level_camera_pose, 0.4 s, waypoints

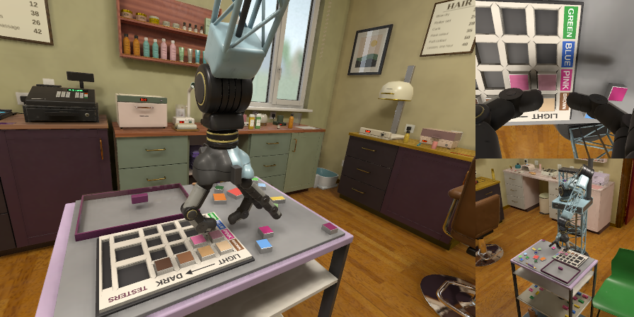R -11 275 421, 6 100 3, 87 -6 48, 28, tips 0 -26 158, 30 116 165, 0 25 160, -30 121 160. Base. Camera 329, 2 28 96, 100 -8 0
R497569355506600503587494548028t500500500i500500500m500500500r500500500 B500500500

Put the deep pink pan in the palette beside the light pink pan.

R520569364503600501591497542027i500508493r500504496
